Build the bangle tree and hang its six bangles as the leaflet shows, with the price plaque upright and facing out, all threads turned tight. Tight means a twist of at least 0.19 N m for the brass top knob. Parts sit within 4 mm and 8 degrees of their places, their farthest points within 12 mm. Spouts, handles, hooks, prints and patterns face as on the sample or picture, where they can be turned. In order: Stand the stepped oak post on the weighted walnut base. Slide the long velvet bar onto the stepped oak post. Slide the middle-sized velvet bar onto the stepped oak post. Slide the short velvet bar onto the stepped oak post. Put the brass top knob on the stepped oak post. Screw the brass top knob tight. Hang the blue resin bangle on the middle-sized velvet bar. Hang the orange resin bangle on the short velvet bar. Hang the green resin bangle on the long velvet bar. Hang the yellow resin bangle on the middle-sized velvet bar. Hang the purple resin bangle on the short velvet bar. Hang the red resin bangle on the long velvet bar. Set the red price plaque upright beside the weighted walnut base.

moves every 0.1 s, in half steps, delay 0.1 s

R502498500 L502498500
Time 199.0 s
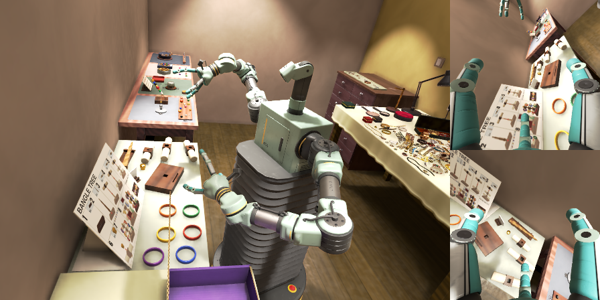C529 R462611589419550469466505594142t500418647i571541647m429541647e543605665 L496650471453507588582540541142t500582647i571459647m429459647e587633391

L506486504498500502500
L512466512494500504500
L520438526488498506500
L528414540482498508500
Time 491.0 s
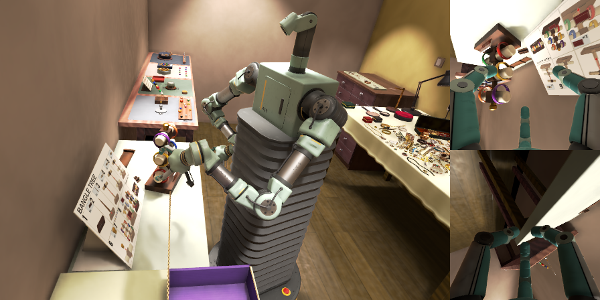C529 R501716603437564544430429503024t500480647i518510646m483510646e498643621 L459659492448564556458538418103t500560647i552470647m448470647e549652439

L447466626518528484500e401446577
L453484612512520486500e421456579
R502496500 L465502588
L478510562504504496500
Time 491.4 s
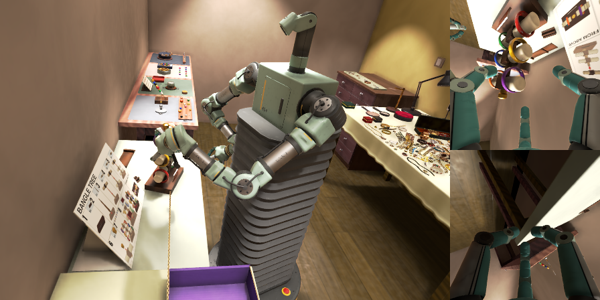C529 R501716603437564544430429503024t500480647i518510646m483510646e498643621 L450653514466561572449553432103t500560647i552470647m448470647e532643451

L490512534
hold
hold
hold
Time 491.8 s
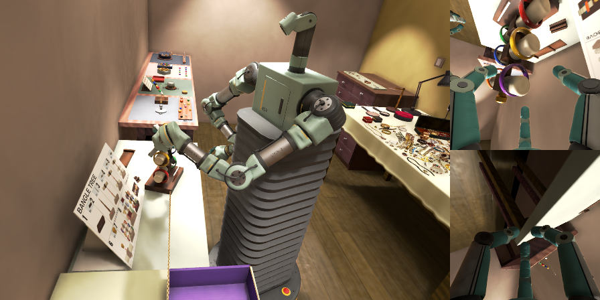C529 R501716603437564544430429503024t500480647i518510646m483510646e498643621 L446654523469560574449555434103t500560647i552470647m448470647e528641458

L498506508500500502500
L494514518
L490522524
L490522524498500502500
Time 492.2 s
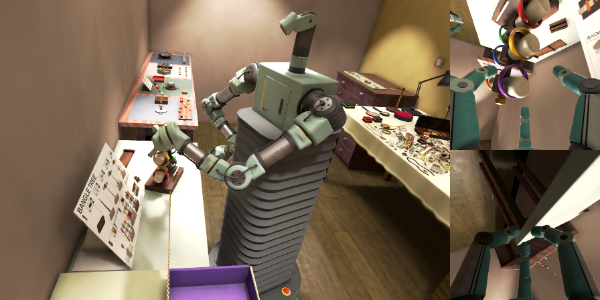C529 R501716603437564544430429503024t500480647i518510646m483510646e498643621 L446656524469560574448554434103t500560647i552470647m448470647e528642459

L492518522
L494514522
L496514518
L496510516
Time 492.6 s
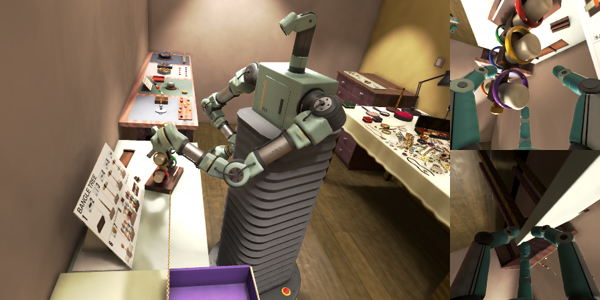C529 R501716603437564544430429503024t500480647i518510646m483510646e498643621 L443660529468560573448554433103t500560647i552470647m448470647e527642464

L498506510
hold
hold
Lt500495500i497502500m504502500
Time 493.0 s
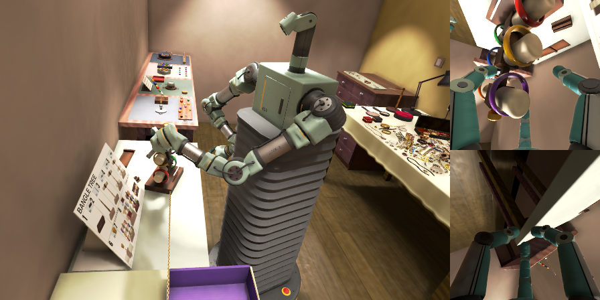C529 R501716603437564544430429503024t500480647i518510646m483510646e498643621 L443661530468560573448553433103t500560647i552470647m448470647e527642466

Li496502500
Lt500495500m504502500
Li496502500m504502500
Li497502500
Lt500499500
Lt500502500
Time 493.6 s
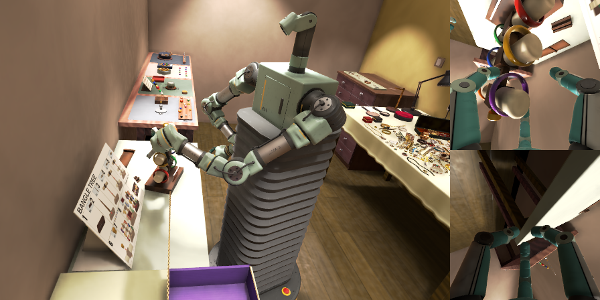C529 R501716603437564544430429503024t500480647i518510646m483510646e498643621 L443661530468560573448553433092t500554647i547473647m454473647e527642466

Lt500498500i495503500m506504500
Li499500500m501500500
L504496500t500496500i495503500m505503500
Lt500493500i491505499m509505499
L506494502t500491499i486508498m514508498
Lt500496499i491504499m509504499
L506494502t500502500i499498500m501498500
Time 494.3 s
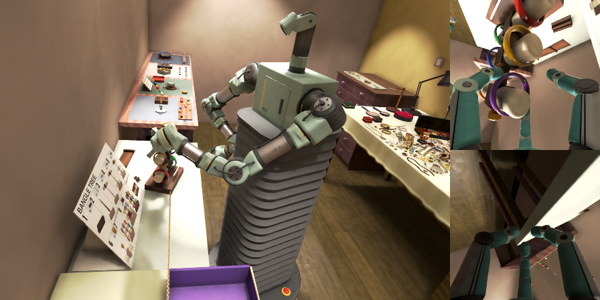C529 R501716603437564544430429503024t500480647i518510646m483510646e498643621 L443661531468560573448553433081t500547647i544477646m457477646e527642466

hold
Li498496500m501496500
Lm502497500
L504496500t500497500i495501500m505501500
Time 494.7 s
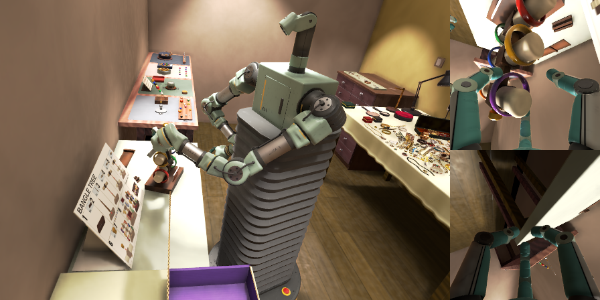C529 R501716603437564544430429503024t500480647i518510646m483510646e498643621 L443661531468560573448553433084t500549646i545475647m456475646e527642466

Lt500492499i491505499m510505499
Lt500488498i485509498m515509498
Lt500489499i484509498m516509498
Lt500505501i497499501m502499501
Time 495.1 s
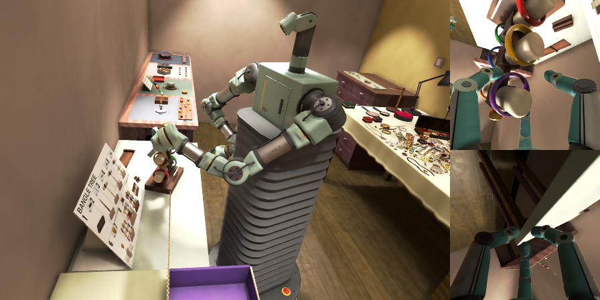C529 R501716603437564544430429503024t500480647i518510646m483510646e498643621 L443661531468560573448553433077t500542646i544478646m457477646e527642466

hold
Li497496500m503496500
Lt500504500i495497500m504497500
Li495498499m505498499
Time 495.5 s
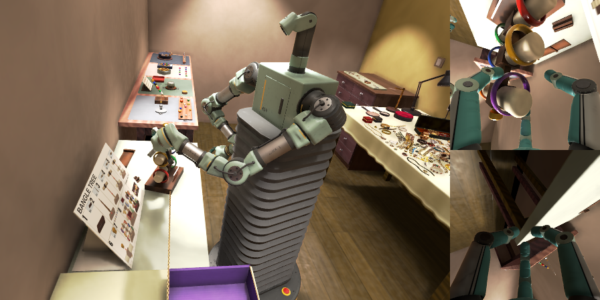C529 R501716603437564544430429503024t500480647i518510646m483510646e498643621 L443661531468560573448553433081t500546647i544477647m456477647e527642466

Li494499499
Lm506500499
Li493500499
L504492500i493501500m507501500
L502490500m507501500
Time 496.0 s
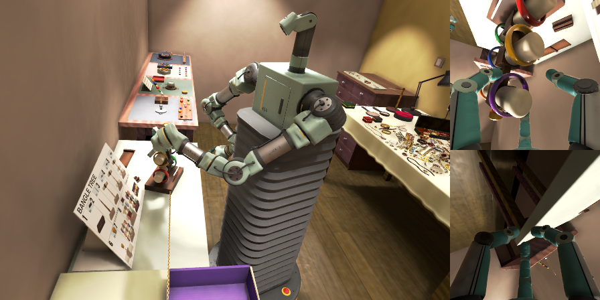C529 R501716603437564544430429503024t500480647i518510646m483510646e498643621 L443661531468560573448553433083t500548647i544474646m456474646e527642466

L502492496i492502500m508502500
L500498492
L502504492502498500500i491502499m509502500
L502506492t500504500i494500500m505500500
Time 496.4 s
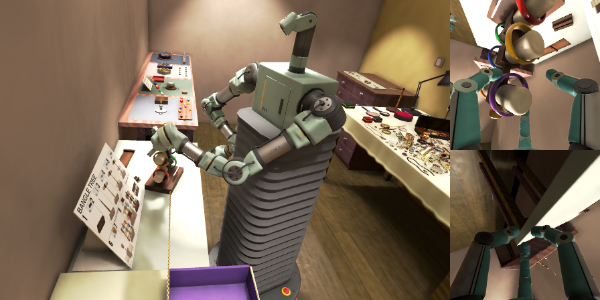C529 R501716603437564544430429503024t500480647i518510646m483510646e498643621 L443660531468560573448553433083t500548647i544475647m456475647e527642465

L502504494i495500500
L500502496500500502500t500505500i496499500m504499500
Lt500504500i497499500m502498500
L500498498t500504500i499498500m501498500
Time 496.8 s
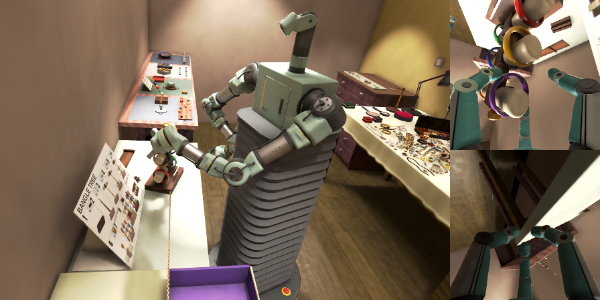C529 R501716603437564544430429503024t500480647i518510646m483510646e498643621 L443662530468560573449554433086t500551647i544474647m456475647e527642465

L502498496t500503500i500498500m500498500
L502498496t500503500i502498500m499498500
Lt500503500i504497500m496497500
L502498498i504498499
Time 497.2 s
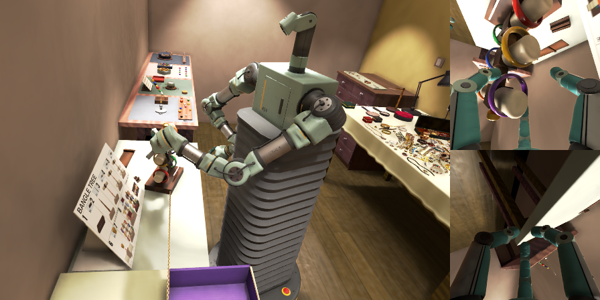C529 R501716603437564544430429503024t500480647i518510646m483510646e498643621 L442662529467560573448553433091t500555647i545472647m455472647e527642465

Li504499500m496499500
Lt500501500
Lm498501500
Lt500502500i503500500m497500500
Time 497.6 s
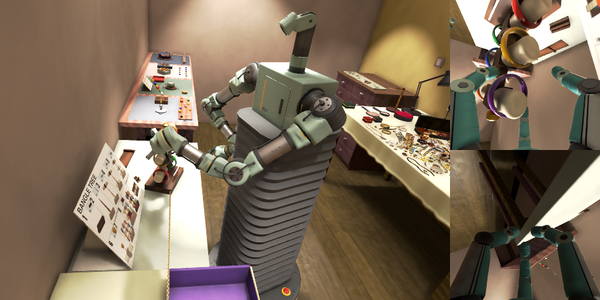C529 R501716603437564544430429503024t500480647i518510646m483510646e498643621 L442662529467560573448554433099t500558647i550470647m451470647e527642465

Lt500502500
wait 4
L508488490
L512480478
L518472466
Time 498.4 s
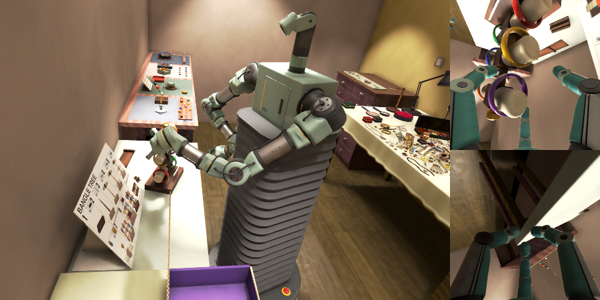C529 R501716603437564544430429503024t500480647i518510646m483510646e498643621 L442661529467560573448554433103t500560647i552471647m449470647e527642465

L520466460
L522462450498496500500
L524462438496492502500
L525478414490484504500e528512444
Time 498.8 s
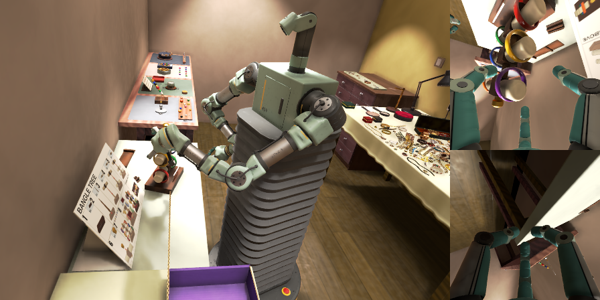C529 R501716603437564544430429503024t500480647i518510646m483510646e498643621 L445656521466560572449553432103t500560647i552471647m449470647e529642458

L523498392486476506500
L519522376480468508500
L517536370476464508500
L517548370472462508500e564534452
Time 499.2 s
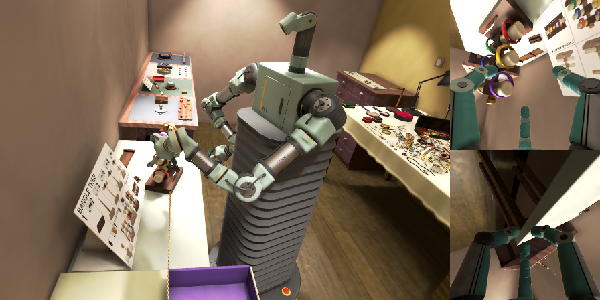C529 R501716603437564544430429503024t500480647i518510646m483510646e498643621 L448657503454565561458545421103t500560647i552471647m449470647e535645448

L519552370470462510500e566534462
L527552372466462510500e570536469
L533550372462462510500e572534471
L543544372460460512500e574534475
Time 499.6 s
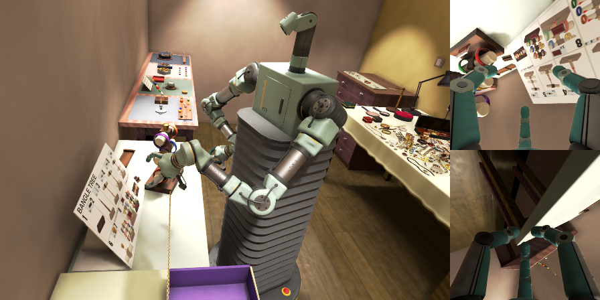C529 R501716603437564544430429503024t500480647i518510646m483510646e498642621 L451666480439571536476527407103t500560647i552471647m449470647e547651440

L551538374456462512500e578534479
L561528376454464514500e580532481
L567520380454466512500e582528483
L567514392458470512500
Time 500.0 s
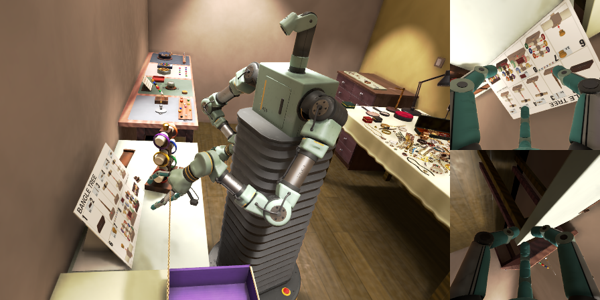C529 R501716603437564544430429503024t500480647i518510646m483510646e498643621 L459673457430571502497500400103t500560647i552471647m449470647e561657435

L559508406464476510500
L545506424476484508500
L530504442486492504500
L516502466494496502500
